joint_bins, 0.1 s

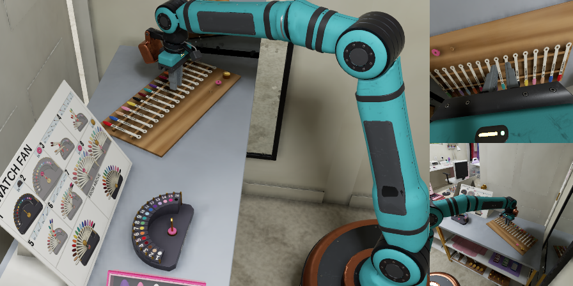R joints 42 18 87 0 74 -7, 635 -520 860, 0 0 -100, 58 81 1, 17. Camera 697 738 1729, -11 -74 -66, -99 12 3

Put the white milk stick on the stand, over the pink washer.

132 134 120 128 131 126 40
